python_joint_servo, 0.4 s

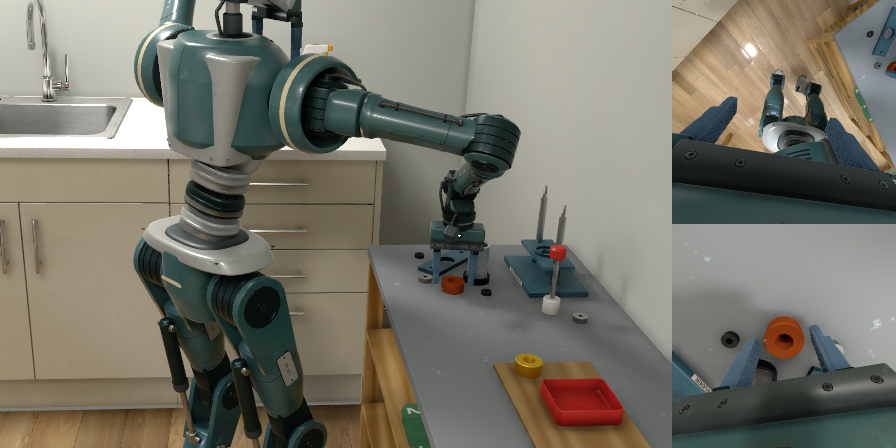R joints 81 69 -117 112 -109 59 10, 355 -333 849, 0 -1 -100, -64 77 0, 62. L joints 131 41 -82 122 -45 100 -92, 260 126 1270, 0 0 -100, 0 -100 0, 110. Torso joints 471. Base. Camera -1093 -1340 1626, 68 64 -36, 69 -72 4
right.servo_j([1.410, 1.203, -2.038, 1.957, -1.896, 1.037, 0.169])
right.gripper.move(0.062)
left.servo_j([2.287, 0.719, -1.436, 2.136, -0.778, 1.753, -1.607])
left.gripper.move(0.110)
torso.move(0.471)
base.move(0.000, 0.000, 0.000)

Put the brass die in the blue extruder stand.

right.servo_j([1.449, 1.339, -2.023, 2.023, -1.875, 1.084, 0.078])
left.servo_j([2.288, 0.719, -1.436, 2.136, -0.778, 1.753, -1.606])
